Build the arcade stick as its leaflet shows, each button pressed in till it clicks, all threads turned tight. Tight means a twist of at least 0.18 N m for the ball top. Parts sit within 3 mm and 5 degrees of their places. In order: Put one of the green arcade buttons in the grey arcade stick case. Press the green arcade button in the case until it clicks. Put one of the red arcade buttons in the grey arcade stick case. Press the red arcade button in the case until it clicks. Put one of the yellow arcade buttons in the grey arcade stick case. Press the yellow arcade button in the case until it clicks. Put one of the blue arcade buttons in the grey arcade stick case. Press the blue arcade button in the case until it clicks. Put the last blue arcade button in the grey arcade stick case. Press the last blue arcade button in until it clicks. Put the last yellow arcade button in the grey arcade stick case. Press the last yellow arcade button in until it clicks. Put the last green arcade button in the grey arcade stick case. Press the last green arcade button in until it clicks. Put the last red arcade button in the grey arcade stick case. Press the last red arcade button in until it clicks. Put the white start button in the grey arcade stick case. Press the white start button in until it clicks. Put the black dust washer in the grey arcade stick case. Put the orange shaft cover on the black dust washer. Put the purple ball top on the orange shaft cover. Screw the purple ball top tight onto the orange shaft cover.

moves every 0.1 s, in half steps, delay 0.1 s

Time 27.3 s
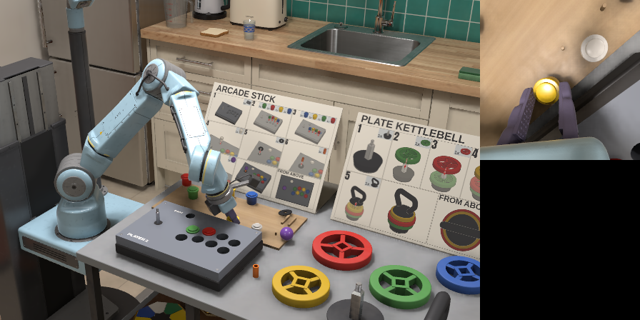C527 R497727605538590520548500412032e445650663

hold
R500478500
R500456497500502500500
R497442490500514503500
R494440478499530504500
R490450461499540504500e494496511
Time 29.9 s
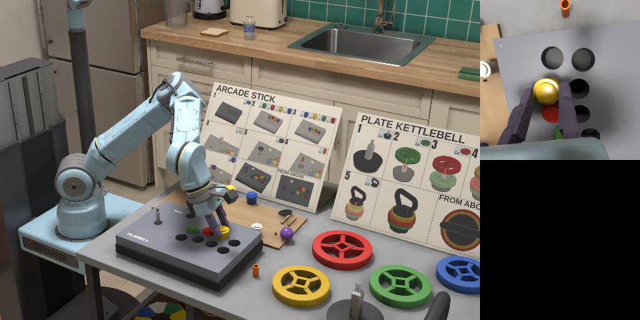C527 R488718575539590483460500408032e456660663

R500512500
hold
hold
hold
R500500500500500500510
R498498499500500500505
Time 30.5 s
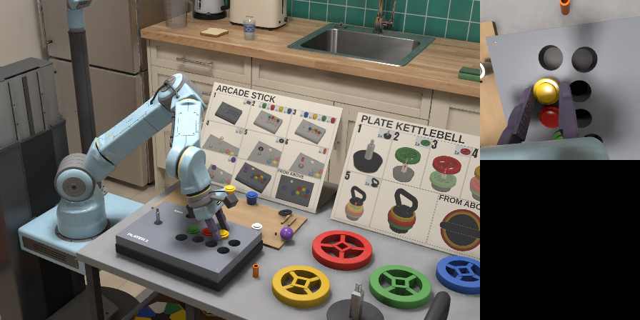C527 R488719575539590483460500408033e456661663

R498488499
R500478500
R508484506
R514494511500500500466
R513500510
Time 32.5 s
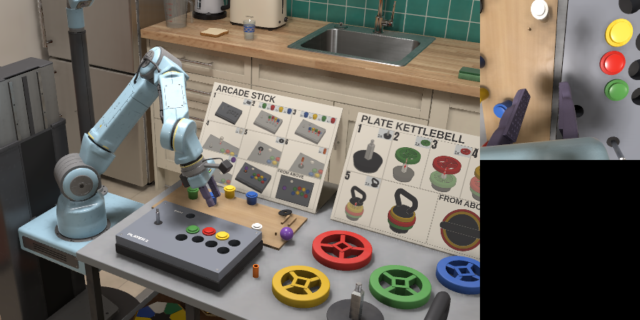C527 R480712609541591492481500402041e437647689

R469506608502478501500
R473510603500478500500
R481516586500482500500
R489520560500486500500
R495516532
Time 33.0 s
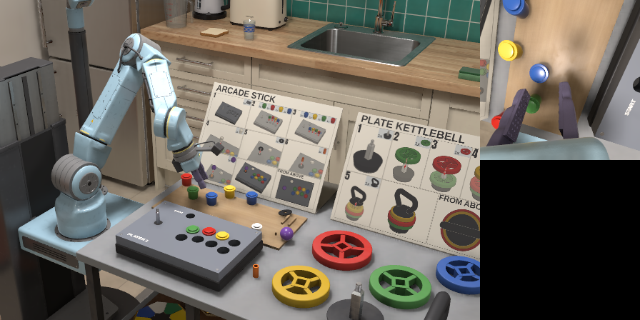C527 R474715633542591499499500400041e423644705

hold
hold
hold
R512524501
R524548501
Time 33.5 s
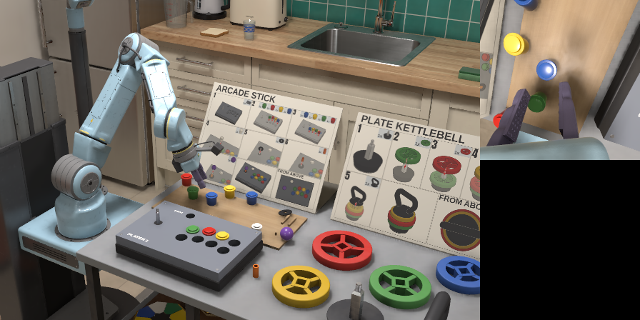C527 R475718635542591500500500400041e424645706

R527554501
R522542502500500500497
R512524504
R504508505
hold
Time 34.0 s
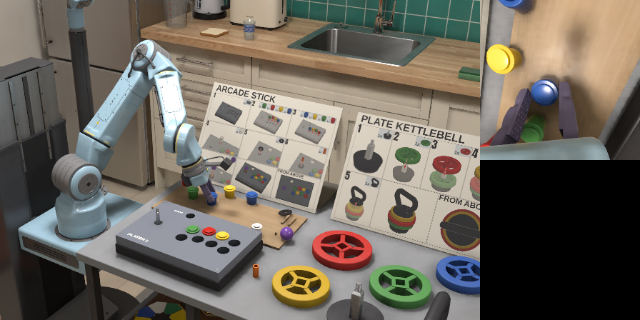C527 R480727635542591500500500400038e431649705

hold
R500500500500500500486
hold
hold
hold
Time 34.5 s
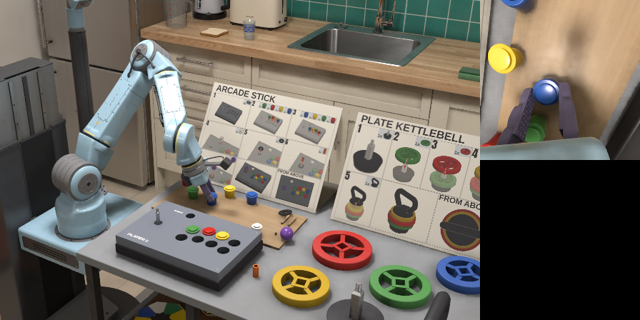C527 R480727636542591500500500400032e431649706

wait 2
R498480499
R501458493
R510452462500504500500
R518458428502510501500
R524468404502516501500
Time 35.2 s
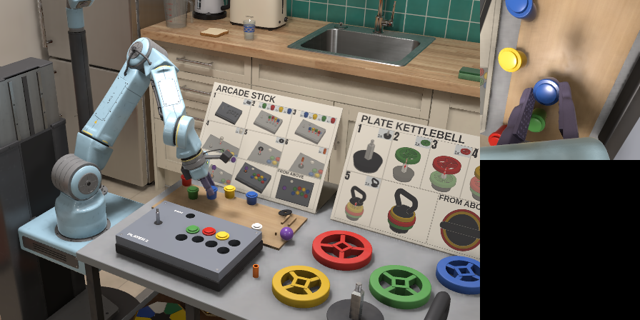C527 R481719630541591499497500400032e431647700

R524474397500520500500
R527480394498520499500
R526482391498520499500
R526484391500520500500
R526486391500520500500
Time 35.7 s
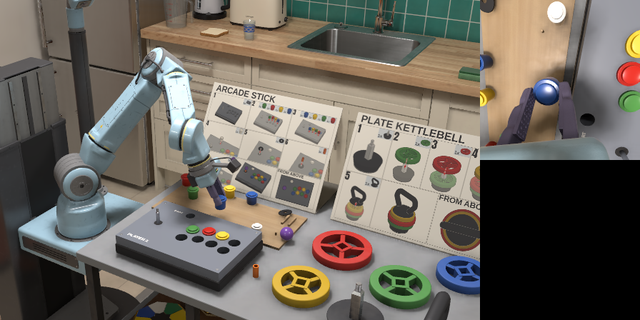C527 R488712601540591492479501402032e446652679

R526488391498520499500
R527490394497518498500
R526494398497518498500
R522500413498516499500
R514510450
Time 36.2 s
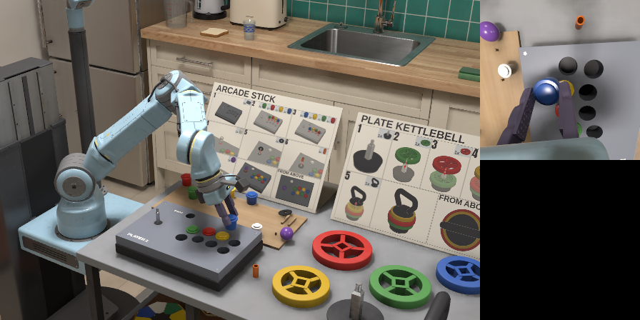C527 R495710572538591484462500408032e457662657

R504514485500502497500
R502508501
hold
hold
R499508502
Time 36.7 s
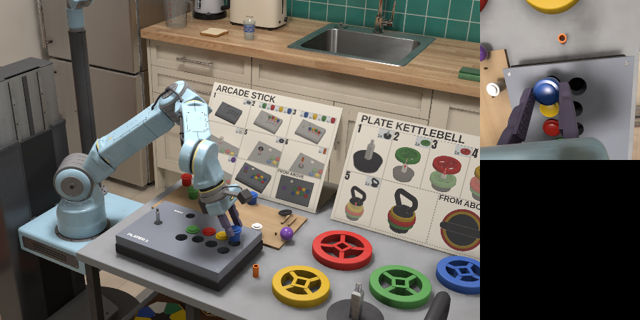C527 R496712568538591484460501408032e458664656

R496514502
R499522502
R500528500e504506501
R500528500e503506500
R498522499
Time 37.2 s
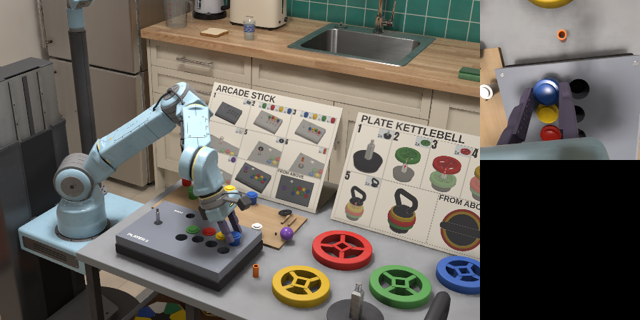C527 R496718569539591484460501408033e459665656

R498512499499500502500
hold
hold
R498500499500500500510
R498498496500500500505
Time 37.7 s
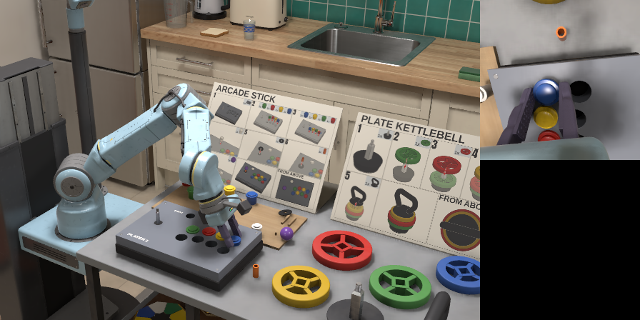C527 R495720568538591484460500408035e459666656

R500488497
R502478501
R507482508
R513494513500500500471
R511502511
